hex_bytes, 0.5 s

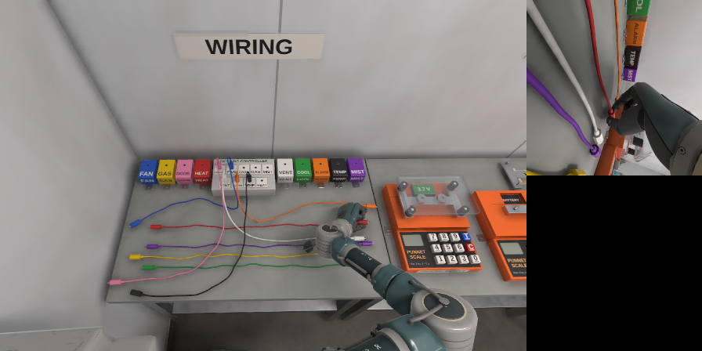R 324 894 403, 79 61 3, -4 0 100, 0, tips 15 37 124, 16 60 126, 6 44 68, -10 40 60, -21 39 54. Base. Camera 910, 1 84 54, 100 -1 0

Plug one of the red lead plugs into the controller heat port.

7318FE4A37EAADB6F1FFF7E67278867D88C888A80280F7C87F58157D97FA8127D9800800800
